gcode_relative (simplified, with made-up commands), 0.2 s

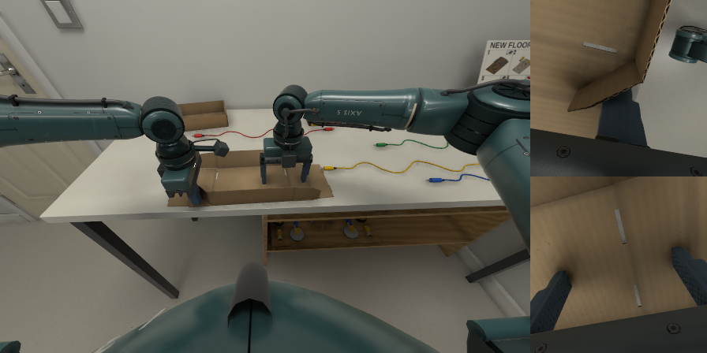R 475 -78 864, 0 0 -100, 1 -100 0, 100. L 408 148 871, 1 0 -100, -100 -2 -1, 0. Base. Camera 109 -5 1226, 72 -4 -69, -6 -100 0

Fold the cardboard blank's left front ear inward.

T1 G91 G1 X0.0 Y0.0 Z0.0 A0.0 B0.0 C0.0 S100.0
T2 G91 G1 X21.1 Y-23.0 Z1.9 A-0.1 B-1.4 C0.0 S0.0
